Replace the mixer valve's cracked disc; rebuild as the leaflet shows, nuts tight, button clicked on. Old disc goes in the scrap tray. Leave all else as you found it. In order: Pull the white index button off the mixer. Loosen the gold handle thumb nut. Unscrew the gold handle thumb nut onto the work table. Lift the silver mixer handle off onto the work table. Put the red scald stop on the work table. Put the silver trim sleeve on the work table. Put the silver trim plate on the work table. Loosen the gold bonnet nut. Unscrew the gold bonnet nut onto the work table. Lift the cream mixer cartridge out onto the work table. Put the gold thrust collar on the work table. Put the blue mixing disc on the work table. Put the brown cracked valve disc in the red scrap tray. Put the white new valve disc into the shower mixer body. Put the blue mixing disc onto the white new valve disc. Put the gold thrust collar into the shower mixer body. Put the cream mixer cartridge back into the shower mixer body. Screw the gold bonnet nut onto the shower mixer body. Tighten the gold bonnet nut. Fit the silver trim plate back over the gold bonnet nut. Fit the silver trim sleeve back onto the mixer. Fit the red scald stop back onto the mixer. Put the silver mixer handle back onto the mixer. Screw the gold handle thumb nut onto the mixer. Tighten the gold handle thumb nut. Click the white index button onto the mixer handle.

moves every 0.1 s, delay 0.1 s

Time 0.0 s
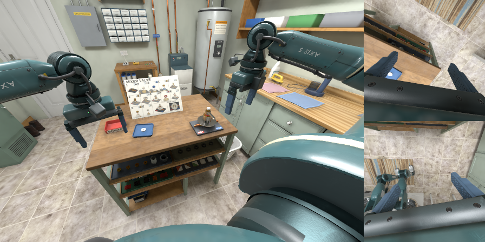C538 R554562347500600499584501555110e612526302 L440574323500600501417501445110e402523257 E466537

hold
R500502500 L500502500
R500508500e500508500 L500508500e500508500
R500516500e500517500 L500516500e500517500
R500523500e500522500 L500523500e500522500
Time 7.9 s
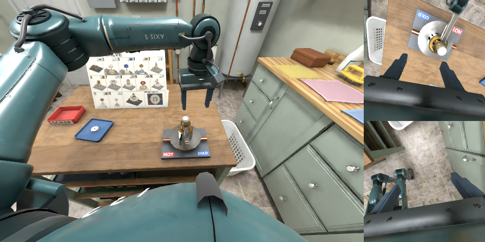C546 R622559280499600500598501482110e633523208 L514571334500600500402500481067e441518318 E510546

L483499487500481500500
L486500489499481501500
L490500492499483501500
L495500496500489500500
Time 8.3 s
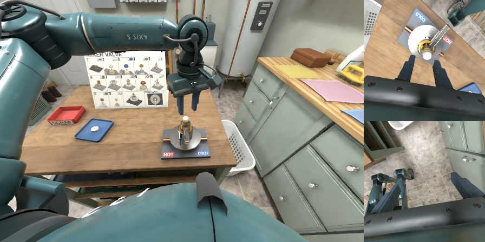C546 R622559280499600500598501482110e633523208 L507571329500600500411500454039e433517317 E510546

hold
hold
hold
L500515500e500504501
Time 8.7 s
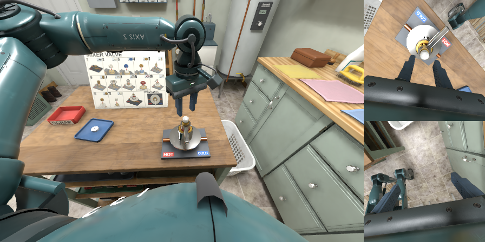C546 R622559280499600500598501482110e633523208 L506571328500600500415500448039e432516316 E510546

L500529499e500510503
L500524499
L500511500
hold
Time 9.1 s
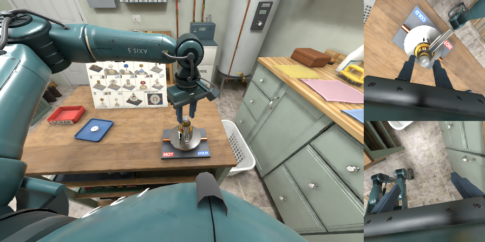C546 R622559280499600500598501482110e633523208 L506580328500600500415500448039e432519317 E510546

hold
L500500500500500500461
hold
hold
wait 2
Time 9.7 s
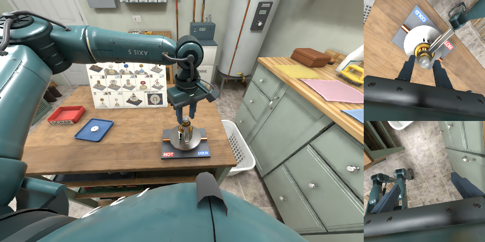C546 R622559280499600500598501482110e633523208 L506580328500600500415500448037e432520317 E510546

hold
hold
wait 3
L500496500
L500493500
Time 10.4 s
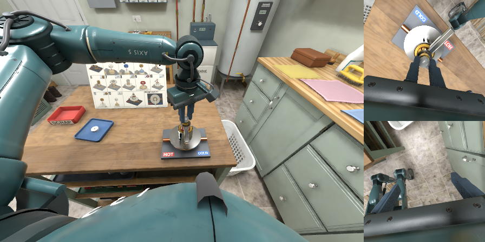C546 R622559280499600500598501482110e633523208 L506580328500600500415500448020e432520317 E510546

L500489500
L498490502
L491493511
L483498520
